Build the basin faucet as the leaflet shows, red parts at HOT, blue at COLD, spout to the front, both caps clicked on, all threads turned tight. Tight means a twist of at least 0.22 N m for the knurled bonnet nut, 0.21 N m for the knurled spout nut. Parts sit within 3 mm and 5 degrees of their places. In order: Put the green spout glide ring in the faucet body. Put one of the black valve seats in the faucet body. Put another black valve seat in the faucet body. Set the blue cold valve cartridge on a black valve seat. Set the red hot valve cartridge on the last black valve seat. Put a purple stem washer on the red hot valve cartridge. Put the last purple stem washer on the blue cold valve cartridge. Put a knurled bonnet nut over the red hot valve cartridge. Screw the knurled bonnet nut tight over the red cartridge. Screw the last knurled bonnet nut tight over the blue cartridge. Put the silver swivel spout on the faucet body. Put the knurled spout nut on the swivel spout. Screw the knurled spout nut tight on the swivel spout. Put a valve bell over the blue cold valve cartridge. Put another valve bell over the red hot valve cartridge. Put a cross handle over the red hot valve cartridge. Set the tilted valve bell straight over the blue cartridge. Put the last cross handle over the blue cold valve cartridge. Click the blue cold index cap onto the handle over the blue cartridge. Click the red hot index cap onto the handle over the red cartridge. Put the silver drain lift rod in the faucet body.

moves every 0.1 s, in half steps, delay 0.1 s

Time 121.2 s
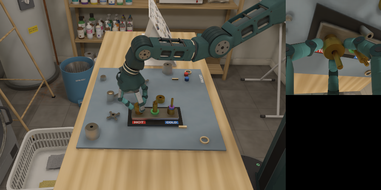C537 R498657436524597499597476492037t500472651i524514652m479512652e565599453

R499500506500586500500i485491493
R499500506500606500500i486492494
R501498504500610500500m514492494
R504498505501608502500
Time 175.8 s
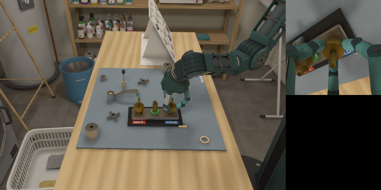C537 R529657437496600508548509413034t500475651i522513652m478513652e597609449

Rt500499500m499500499
R502502499500502500500i500500499
Ri500500499
Ri500500499
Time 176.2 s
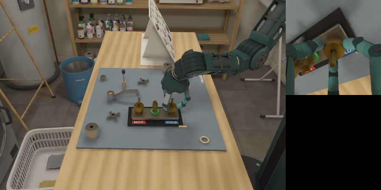C537 R529656436496600508546509412038t500473652i524514653m476514652e596609449

hold
Rt500500499
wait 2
R500474500
R500450500
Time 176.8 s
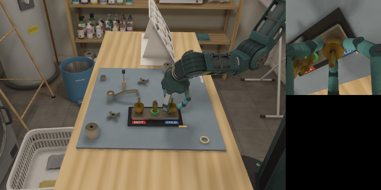C537 R529656436496600508546509412039t500472651i524514652m476514652e596609449

R500438500i501501500
R497438503500498500500t500499501m499501500
R476442512500488500500i502501501
R453450521502476499500i501500501m499501501
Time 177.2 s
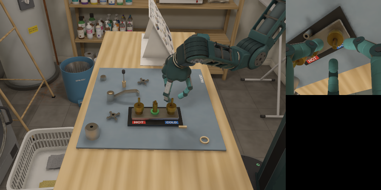C537 R528643437495600508548509413040t500472651i525514652m476514652e595607448

R432458528502468499500t500502500i496497499m505497499
R420466535500466500500t500500501i499500500m500500501
R417470538500464503500
R417470538500464503500i502501501
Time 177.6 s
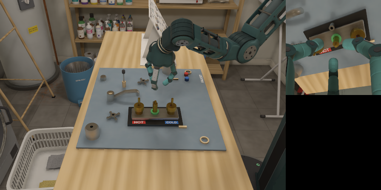C537 R513634443494600507567509427038t500472652i523513652m477513652e586602450

R420472535501464502500
R420472535501462502500
R422472534500462503500
R423472533498464501500
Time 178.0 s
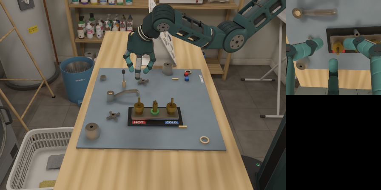C537 R495627451492600506585510449040t500471653i525514653m475514653e576595455

R424474534498464501500
R426474533500464503500
R427476532500464503500
R431478529500466503500
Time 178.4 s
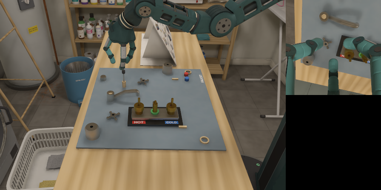C537 R478622459491600503596510474041t500471653i525514653m475514653e566583461

R444488523500472503500
R462498516498480501500
R481504508500490500500
hold
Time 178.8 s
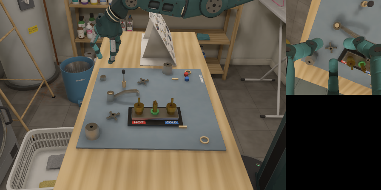C537 R468620464490599501599510492041t500471653i525514653m475514653e557568466

R500500497
R500500497498500501500
hold
hold
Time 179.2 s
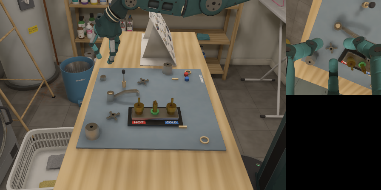C537 R467620463489599501599511493041t500471653i525514653m475514653e557567467

hold
hold
R500502500
R500512500e500512500
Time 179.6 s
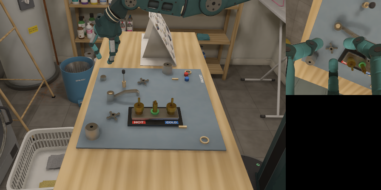C537 R467620463489599501599511492041t500471653i525514653m475514653e557567467

R500524500e500528500
R500538500e500540500
R500548500e500544500
R500554500e500542500
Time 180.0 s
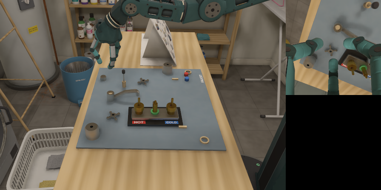C537 R467627463489599501599511492041t500471653i525514653m475514653e557572467

R500548500e500540500
R500540500e500540500
R500536500e500542500
R500538500e500542500
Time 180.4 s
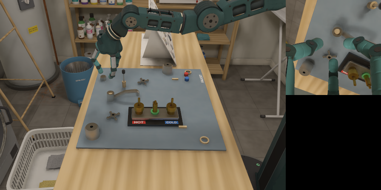C537 R467637463489599501599511492041t500471653i525514653m475514653e557581467

R500542500e500542500
R500544500e500542500
R500542500e500542500
R500540500e500542500
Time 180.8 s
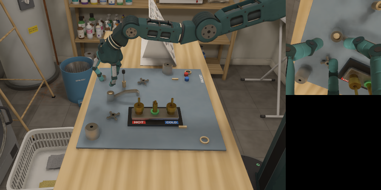C537 R467646463489599501599511492041t500471653i525514653m475514653e557591467

R500540500e500542500
R500532500e500542500
R500520500e500534500
hold
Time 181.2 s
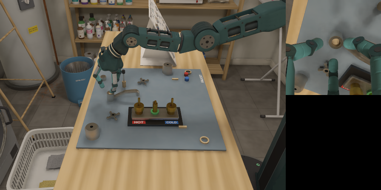C537 R467654463489599501599511492041t500471653i525514653m475514653e557600467

R500500500
hold
hold
hold
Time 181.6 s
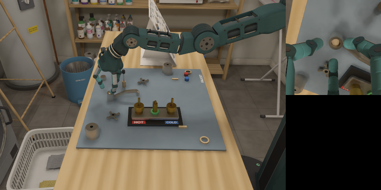C537 R467654463489599501599511492041t500471653i525514653m475514653e557602467

R500512503
R501522504
R501526504
R501526502
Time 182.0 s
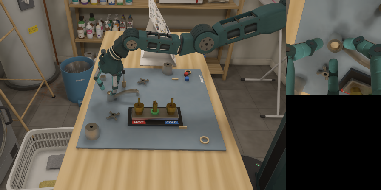C537 R467658464489599501599511492041t500471653i525514653m475514653e557602467

R500524500
R500524500t500503500i497498500m503498500
R500516500t500506500i495497500m505497500
hold
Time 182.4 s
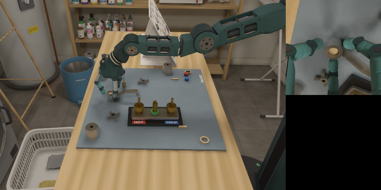C537 R468663464490599501599511492038t500473653i524514653m476514653e557602467

Rt500506500i495497500m505497500
Rt500506500i495497500m505497500
Rt500506500i495497500m505497500
Rt500502499i498499499m503498499
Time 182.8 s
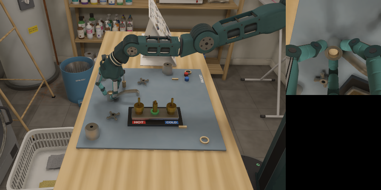C537 R467663464489599501599511492027t500479653i519511653m481511654e557602467

Rt500511494i486492492m515491491
Rt500521488i475485483m527485482
Rt500527484i468482476m533481475
Ri469482477
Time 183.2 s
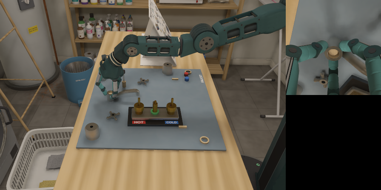C537 R467663464489599501599511492023t500481652i517510652m482510653e557602467

R500494500t500525486i470483478
R500476500i470483479
R502456499
R505444496501504502500
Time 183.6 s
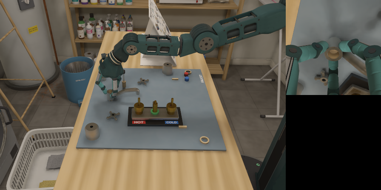C537 R467660464490599501599510492022t500482652i517510651m482510652e557602467

R512446493500508500500
R536454478500516500500
R563460463502526499500
R580466452500530497500
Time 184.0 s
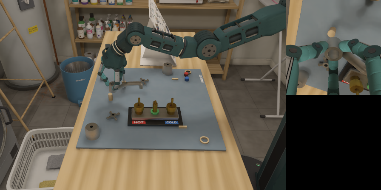C537 R473649461489599502598511483022t500482652i517510651m482510652e559608465

R583468449499532498500
R584470451500530497500
R583470452500530497500
R580470452500530497500
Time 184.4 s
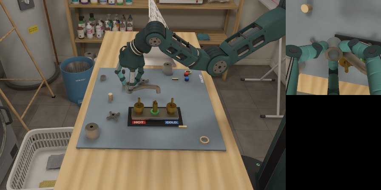C537 R491642450490599504592511462022t500482652i517510651m482510652e567619456

R581472451500528497500
R581478451502526499500
R575488456500524497500
R553508469500518497500
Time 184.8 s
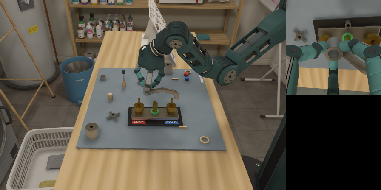C537 R508637440490599506582512443022t500482652i517510651m482510652e574624447

R528524484500512497500
R512520495500506497500
R502508499500502497500i470484479m533481476
Ri469484479
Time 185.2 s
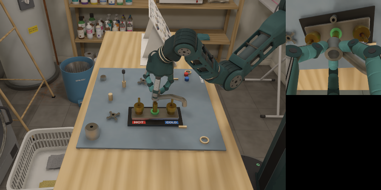C537 R514640436492599507577511437022t500482652i517510651m482510652e578627444

Ri469484479
R501498502499502498500i469484479
R500504503496514498500i469484479
R500508503492526496500i469484479
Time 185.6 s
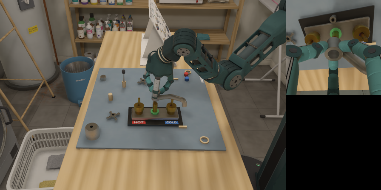C537 R514641436493600506576510436022t500482652i517510651m482510652e578627444

R500510503491530495500i469484479
R500512503492530494500i469484479
R498512501493518495500t500524487i469484479
R500512500i469484479
